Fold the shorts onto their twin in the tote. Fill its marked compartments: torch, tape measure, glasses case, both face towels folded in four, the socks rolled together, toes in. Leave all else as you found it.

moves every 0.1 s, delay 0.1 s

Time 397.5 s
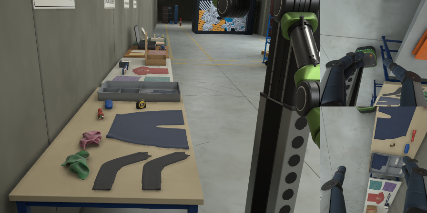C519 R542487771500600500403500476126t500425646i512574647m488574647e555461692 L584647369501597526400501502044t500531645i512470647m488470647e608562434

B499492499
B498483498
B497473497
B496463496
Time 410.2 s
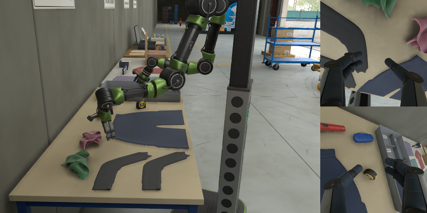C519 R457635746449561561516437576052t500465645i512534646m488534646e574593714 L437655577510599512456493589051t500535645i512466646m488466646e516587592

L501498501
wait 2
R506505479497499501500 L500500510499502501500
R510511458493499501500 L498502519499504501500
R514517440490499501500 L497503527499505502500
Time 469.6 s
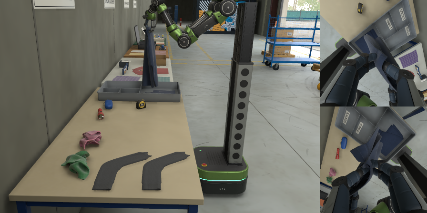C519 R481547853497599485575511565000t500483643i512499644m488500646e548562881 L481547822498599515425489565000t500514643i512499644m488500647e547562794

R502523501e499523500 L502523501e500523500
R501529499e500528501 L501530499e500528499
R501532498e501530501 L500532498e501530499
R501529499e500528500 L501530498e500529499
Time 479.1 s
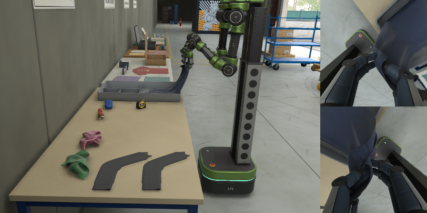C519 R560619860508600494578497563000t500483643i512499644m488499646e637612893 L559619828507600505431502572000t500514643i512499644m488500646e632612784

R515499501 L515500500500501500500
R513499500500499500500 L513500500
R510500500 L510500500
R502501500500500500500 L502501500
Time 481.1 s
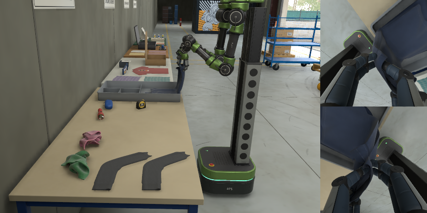C519 R549623860509599495581496559000t500483643i512499644m488499646e630612891 L549623829508600504427503568000t500514643i512499644m488500646e625612786

B541500499
R495502500 B535500499
B521500499
hold
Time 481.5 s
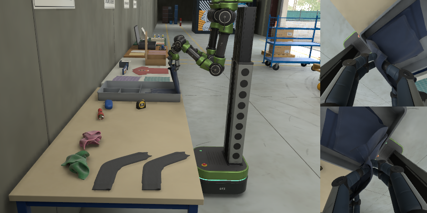C519 R530625861510599495581495558000t500483643i512499644m488499646e614612892 L530625829509599504427504568000t500514643i512499644m488500646e610612787

hold
hold
hold
hold
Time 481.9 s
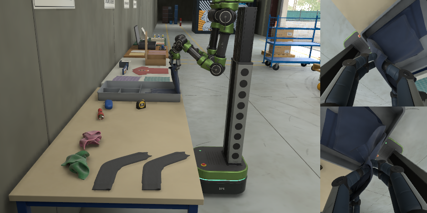C519 R534623861509599495581496558000t500483643i512499644m488499646e614612892 L534623829508600504427503568000t500514643i512499644m488500646e609612786

hold
hold
hold
hold
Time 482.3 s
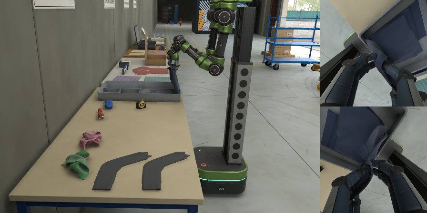C519 R531624861510599495581495558000t500483643i512499644m488499646e613612892 L530624829509599504427504568000t500514643i512499644m488500646e608612787

hold
hold
hold
hold
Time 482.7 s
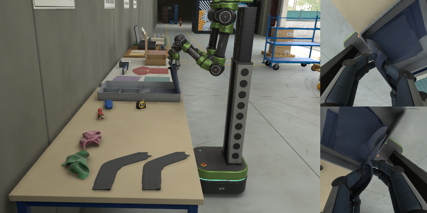C519 R533624861509599495581495558000t500483643i512499644m488499646e613612892 L532624829509600504427503568000t500514643i512499644m488500646e608612787

hold
R502499500 L502499500
hold
R499503500 L499503500500499500500
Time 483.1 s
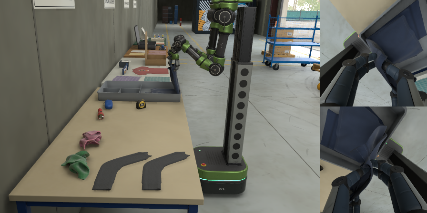C519 R532624861510599495581495558000t500483643i512499644m488499646e613612892 L531624829509600504427503568000t500514643i512499644m488500646e608612787

R494508499500501500500 L494508499
R486516499501502499500 L486517498499497499500
R480523499501503499500 L480523498499496499500
R476527499501504499500 L476528498499495499500
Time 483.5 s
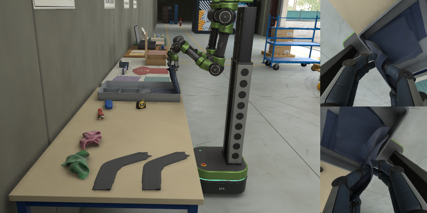C519 R530627860510599495582494557000t500483643i512499644m488499646e612612891 L529627829509599504426504567000t500514643i512499644m488500646e608612787

R474529499501504500500 L475529498499495499500
R474529498501504500500 L474529497499494499500
R474529498501504500500 L474529497499494499500
R474528498501504499500 L474529497499494499500
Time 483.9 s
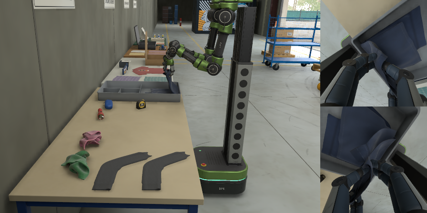C519 R521637860511599496584493553000t500483643i512499644m488499646e608612891 L520637829511599503422507562000t500514643i512499644m488500646e604611788

R474529499501504499500 L474529498498495499500
R474528499501504499500 L475528498498495499500
R475526499502503499500 L475526498498495499500
R476524499502502499500 L476525498498495499500
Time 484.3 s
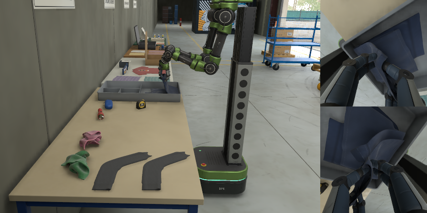C519 R512647860513599496586491550000t500483643i512499644m488499646e603611889 L512646829513599502419509558000t500514643i512499644m488500646e599610789

R477524500502502499500 L476524498499496499500
R477524500502502499500 L477524498499496499500
R477524500502502499500 L477524498498496498500
R476523499502502499500 L476524498498496498500
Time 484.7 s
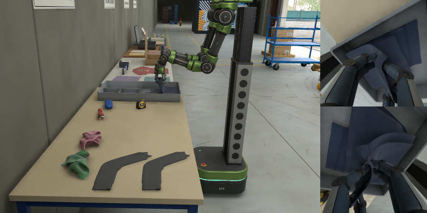C519 R504655860515599498587488547000t500483643i512499644m488499646e596609888 L504655829515599502416511554000t500514643i512500644m488500646e593609791

R476523499502502499500 L476524498498496498500
R475523499501502499500 L476523498498495498500
R475523500501502499500 L476523498498495498500
R476522500501502498500 L477522498
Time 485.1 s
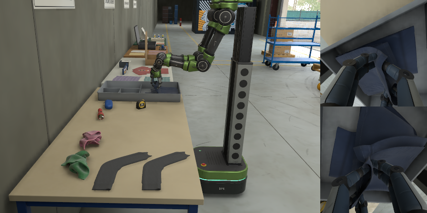C519 R496663860517599499588485545000t500483643i512499644m488499646e588607887 L496663829518598500414515549000t500514643i512500644m488500646e585606793

R478520500502502498500 L478520498499496499500
R481517500 L480517498499497499500
R483515500 L482515498499497499500
R485513500501501500500 L484513497499498499500
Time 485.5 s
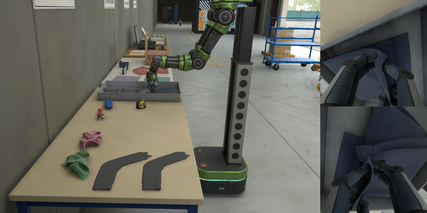C519 R489669860520598500588482543000t500483643i512499644m488499646e579603885 L488669829520598500413518545000t500514643i512500644m488500646e576602796

R485512500 L486512497
R485512500501501499500 L486512497499498500500
R484512500 L485512498499498499500
R484512500 L485512498499498499500
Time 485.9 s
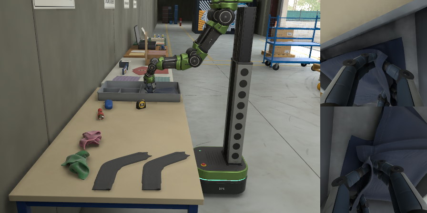C519 R484674860521598501588481543000t500483643i512499644m488499646e573600884 L483674829521598499412519544000t500514643i512500644m488500646e570598797

R485511500 L485512498499498499500
R487510500501501500500 L487510498
R490507500 L490508498
R494504501 L494504498
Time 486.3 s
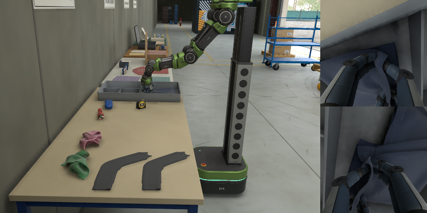C519 R479678860522598501589480542000t500483643i512499644m488499646e565595883 L478678829522597499411521542000t500514643i512500644m488500646e561592799

R497503501500500500500 L497502498
R499502501
hold
hold
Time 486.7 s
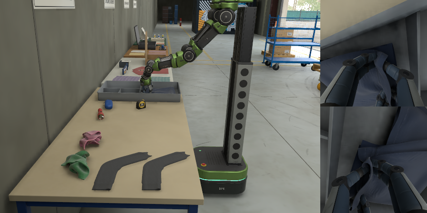C519 R478678860522598501589480542000t500483643i512499644m488499646e562592882 L477678829522597499411521542000t500514643i512499644m488500646e558589800

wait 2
R499501500500500501500 L499501499500499501500
R498501500499500502500t500519492i500490494m500487491 L498501499500499502500t500482491i500510494m500514491
R497501499499500503500t500505498i500508500m500506498 L497501499501499504500t500497498i500493500m500494498
R497500499498500504500t500492502i500522502m500523501 L497500500501500504500t500510502i500478502m500478500
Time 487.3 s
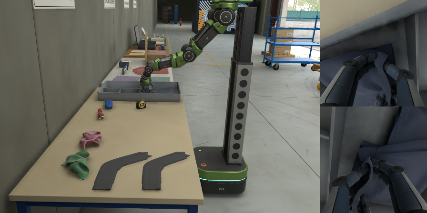C519 R477678860521598500589481542000t500483643i512501644m488500646e561592882 L477678829521598500411520541000t500514643i512499644m488499646e558589800

R498499499498500504500t500489502i500525502m500525501 L498499500501500504500t500514503i500476503m500475501
R499498499498501504500t500487503i500523502m500524501 L499498501501500504500t500515503i500477502m500477501
R499497499498501504500t500494501i500517500m500511500 L499497501502500504500t500507501i500483500m500489500
R499497498498501504500i500505500m500503500 L499497501502500505500i500494500m500497500
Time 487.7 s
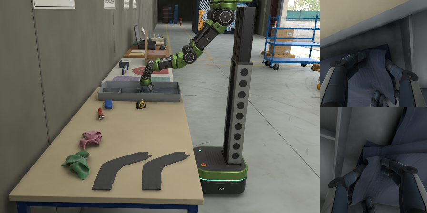C519 R476678860517599499590485542036t500473646i512526646m488526646e563594883 L475678829517599501410515541035t500527646i512474647m488474647e560591799

R499497498498500504500t500501500i500498500 L498497501502499504500i500501500
R498497498498500504500t500504499i500497500m500498500 L498498501501499504500t500496499m500502500
R498497498498500504500t500509498i500494499m500494499 L497497501501499504500t500491498i500506499m500505499
R498497499t500512496i500492498m500491498 L498497501501500504500t500487496i500509498m500509498
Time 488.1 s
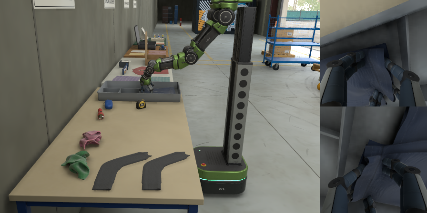C519 R475678859512599497590490542035t500474645i512528646m488526646e566595883 L474678830513599503409510541036t500526645i512472646m488474646e562593798

R499498499499500503500t500508498i500494499m500494499 Lt500491498i500507499m500507499
R500497500t500503500 L501497500t500497500
R501495501t500499502i500499501 L502495499501501501500m500501500
R502491502499499501500i500500501m500500501 L502491498501502501500i500500501m500500501
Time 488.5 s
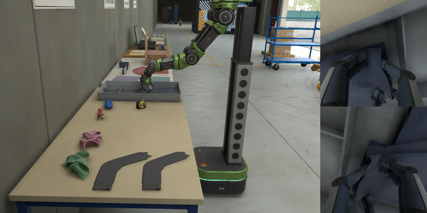C519 R474677859509599496591493542020t500483643i512521645m488519645e567596884 L474677830510599504409507541019t500517643i512479645m488481645e564594798

R502484504499498501500 L502484496501504501500t500502501
R502479505498497501500t500499501 L502478495501505502500i500499501m500499501
R502475507498496501500t500493501i500503501m500505501 L502475493502506502500t500510502i500495501m500493501
R503472507498496501500t500491501i500505501m500507501 L504473493502506502500
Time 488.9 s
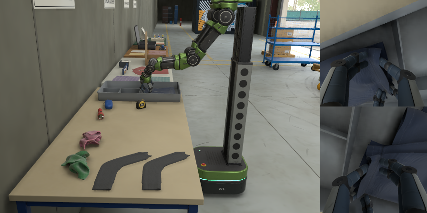C519 R474672860508599494590495544022t500481645i512522646m488520646e569598885 L474672829509600505411505545022t500519644i512478646m488481646e566596797

R505465509499496501500 L505465492502506502500
R507459510499496501500m500503500 L508459491501507501500
R511454511500496501500i500501500 L511453490501507501500
R513453510500496501500 L514454490500507501500
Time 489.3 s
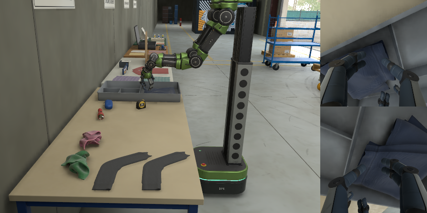C519 R476661863507600493588497548036t500473646i512526647m488526647e573600887 L475661826507600507414503551035t500527646i512474647m488475647e570599794

R514460509500496501500 L514460492500506501500
R512468507499497501500 L513469494500505501500
R508481504 L508480496
hold
